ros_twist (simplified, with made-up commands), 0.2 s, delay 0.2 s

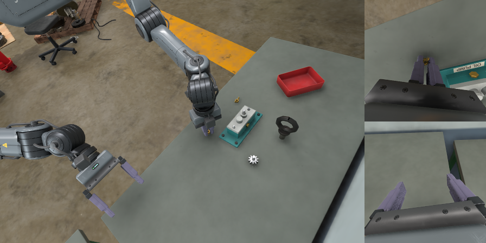R 524 -245 954, 79 0 -62, 10 -99 12, 94. L 522 97 832, 0 0 -100, 46 89 0, 12. Base. Camera 818 -193 1456, -51 34 -79, 73 65 -20

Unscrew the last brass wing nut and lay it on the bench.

right_twist: {linear: {x: 0.000, y: 0.000, z: 0.000}, angular: {x: 0.00, y: 0.00, z: 0.00}}
right_gripper: {position: 0.094}
left_twist: {linear: {x: 0.000, y: -0.001, z: -0.004}, angular: {x: 0.00, y: 0.00, z: -0.02}}
left_gripper: {position: 0.026}
cmd_vel: {linear: {x: 0.000, y: 0.000}, angular: {z: 0.00}}
